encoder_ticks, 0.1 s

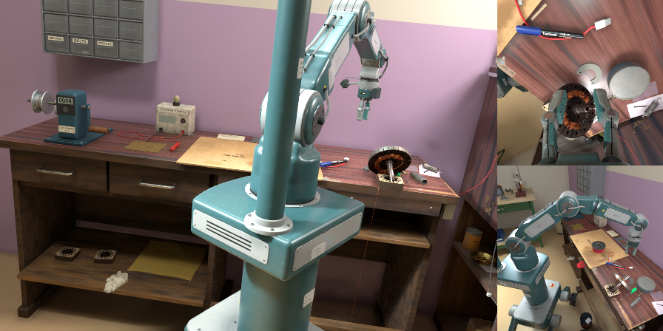R joints 78 49 63 0 68 103, 152 -634 180, 1 0 -100, -3 -100 0, 30. Base. Camera -470 740 435, 60 -74 -31, -76 -65 9
2939,2606,2760,2053,2823,3224,30,0,0,2048

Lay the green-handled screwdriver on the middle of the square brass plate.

2985,2675,2638,2052,2875,3403,30,0,0,2048
